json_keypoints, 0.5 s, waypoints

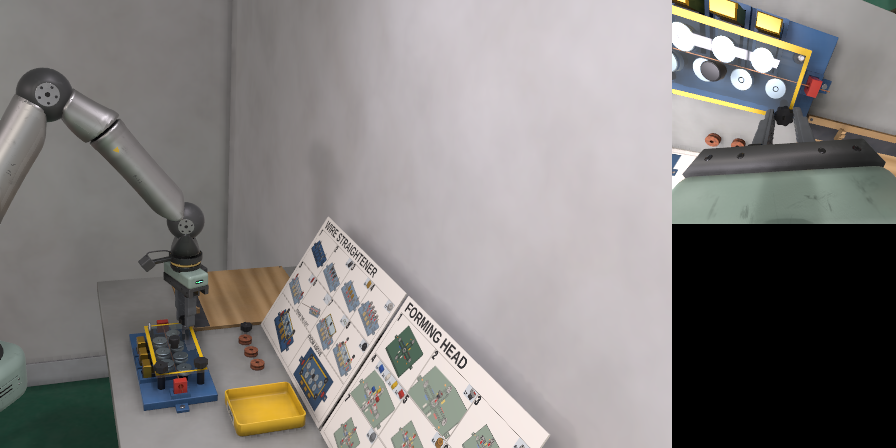R 355 -316 58, 0 0 -100, 54 84 0, 26. Base. Camera -945 -993 807, 91 25 -33, 29 -96 7
{"arm": {"points": [354.5, -316.4, 178.4, 342.1, -335.5, 58.3, 367.1, -296.8, 58.4]}, "base": [0.0, 0.0, 0.000]}

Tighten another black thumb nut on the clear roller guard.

{"arm": {"points": [354.3, -316.1, 177.4, 337.5, -341.3, 57.3, 371.8, -290.9, 57.4]}}
